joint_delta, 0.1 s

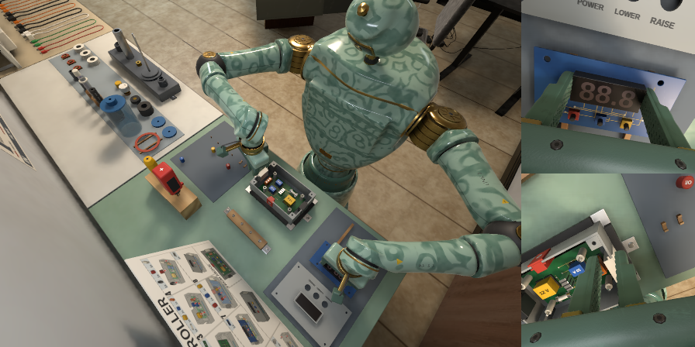R joints 107 29 -86 105 -123 117 53, 472 -93 974, 0 0 -100, -25 -97 0, 16. L joints 110 53 -107 102 121 -95 77, 514 284 887, 0 0 -100, 0 -100 0, 69. Torso joints 247. Base. Camera 739 198 1616, -36 -35 -86, -70 72 0

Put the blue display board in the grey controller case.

R508588488528507495442515 L499500500498500500499490 B500500500
